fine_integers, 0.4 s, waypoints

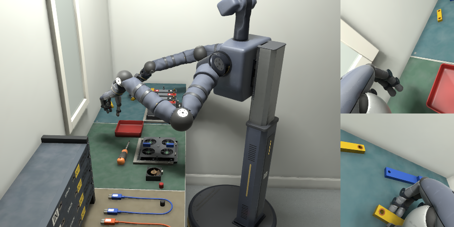R 668 120 17, 0 0 -100, 97 23 0, 15, tips 15 29 125, 24 60 126, 7 60 126, -10 40 66, -21 39 59. L 400 531 150, 0 0 -100, -100 0 0, 42, tips 15 -19 124, 24 -75 126, 6 -75 125, -10 -41 66, -21 -39 59. Base. Camera -726 1514 874, 56 -70 -45, -78 -63 0
66752,11964,1661,19471,24624,63,1543,1499,2919,12497,2378,5956,12589,675,5967,12581,-1022,4047,6566,-2107,3876,5949,40040,53131,14962,22157,-22223,42,4182,1492,-1851,12416,2380,-7546,12552,617,-7518,12491,-1030,-4063,6627,-2122,-3935,5949,0,0,0

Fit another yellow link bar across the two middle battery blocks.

66742,11968,4687,19472,24625,59,54,1684,5235,11660,2181,4824,12114,540,5036,12025,-1020,4049,6183,-2013,3903,5566,40035,53067,15051,22158,-22221,40,4210,1487,-1806,12455,2279,-7615,12526,684,-7542,12481,-1034,-4069,6645,-2162,-3938,5942,-2,0,4
